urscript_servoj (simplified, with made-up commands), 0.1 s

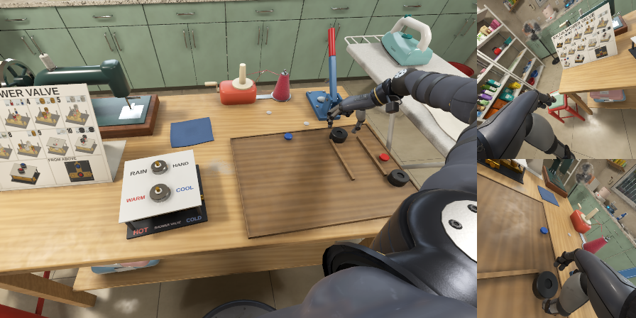R joints 83 81 -111 50 149 -58 -86, 445 -659 66, 0 0 -100, 84 54 0, 66, tips 15 7 124, 23 87 125, 6 87 125, -10 40 66, -22 39 59. L joints -38 62 86 134 85 -104 23, 291 466 314, 0 0 -100, -98 -18 0, 96, tips 15 12 123, 21 -106 124, 4 -106 125, -13 -107 122, -28 -104 102. Torso joints 649. Base. Head -30 50. Camera 117 -39 596, 56 -32 -77, -50 -87 0
right: servoj([1.4435, 1.4159, -1.9441, 0.8755, 2.5941, -1.0209, -1.4951])
right: rq_move(80)
right: set_thumb([0.015, 0.007, 0.124])
right: set_index([0.023, 0.087, 0.125])
right: set_middle([0.006, 0.087, 0.125])
right: set_ring([-0.010, 0.040, 0.066])
right: set_little([-0.022, 0.039, 0.059])
left: servoj([-0.6627, 1.0810, 1.4998, 2.3323, 1.4870, -1.8127, 0.4023])
left: rq_move(0)
left: set_thumb([0.015, 0.012, 0.123])
left: set_index([0.021, -0.106, 0.124])
left: set_middle([0.004, -0.106, 0.125])
left: set_ring([-0.013, -0.107, 0.122])
left: set_little([-0.028, -0.104, 0.102])
set_torso([0.649])
set_base([0.000, 0.000, 0.0000])
set_head([-0.5247, 0.8735])

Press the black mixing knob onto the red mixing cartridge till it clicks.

right: servoj([1.3912, 1.3938, -1.9412, 0.8520, 2.6444, -1.0030, -1.5324])
right: set_middle([0.006, 0.088, 0.125])
right: set_ring([-0.009, 0.040, 0.066])
right: set_little([-0.021, 0.039, 0.059])
set_base([0.000, 0.000, -0.0003])
